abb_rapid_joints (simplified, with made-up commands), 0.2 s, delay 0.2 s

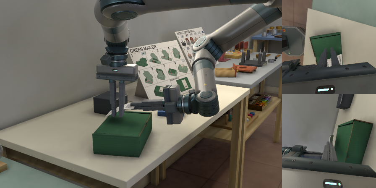R joints 57 8 -116 101 -30 -100 20, 610 54 911, 99 8 -12, -11 -2 -99, 0. L joints 88 27 -110 92 85 -68 -12, 636 136 908, 3 1 -100, 98 20 3, 14. Torso joints 804. Base. Camera 130 1098 1278, 38 -88 -27, -92 -39 -2
T_ROB_R: MoveAbsJ [57.2,8.0,-116.4,100.8,-29.7,-100.4,20.4], v10, fine, tool0;
T_ROB_R: g_MoveTo 0.1;
T_ROB_L: MoveAbsJ [87.6,26.9,-110.2,91.7,85.2,-68.4,-12.3], v10, fine, tool0;
T_ROB_L: g_MoveTo 13.7;
Set_torso [804.4];
Set_base [0.0,0.0,0.0];

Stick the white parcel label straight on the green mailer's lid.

T_ROB_R: MoveAbsJ [54.0,7.9,-118.0,98.2,-32.5,-99.7,22.2], v100, fine, tool0;
T_ROB_L: MoveAbsJ [86.8,22.4,-109.4,88.4,85.2,-69.2,-10.3], v150, fine, tool0;
Set_base [0.1,0.0,0.0];
